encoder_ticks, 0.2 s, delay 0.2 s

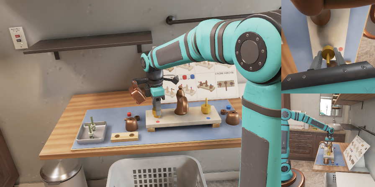R joints -15 -1 114 0 67 -80, 600 145 840, 0 0 -100, -100 -8 0, 37. Camera -289 292 1364, 90 -9 -44, -14 -99 -9
1877,2034,3344,2047,2812,1143,37

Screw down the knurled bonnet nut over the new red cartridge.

1877,2034,3343,2047,2814,1802,27
